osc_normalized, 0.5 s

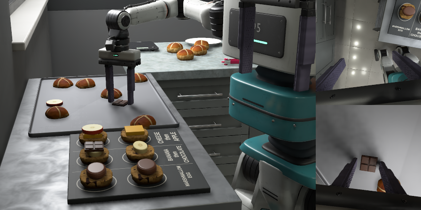R 293 -467 20, 0 0 -100, 62 -78 0, 60. L 345 283 272, 0 0 -100, 0 -100 0, 128. Base. Camera 891 872 465, -46 -84 -30, -88 48 0

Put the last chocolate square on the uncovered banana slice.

[0.001, 0.001, -0.011, 0.000, 0.000, 0.000, 0.34, 0.000, 0.000, 0.000, 0.000, 0.000, 0.000, -1.00, 0.000, 0.000, 0.000]
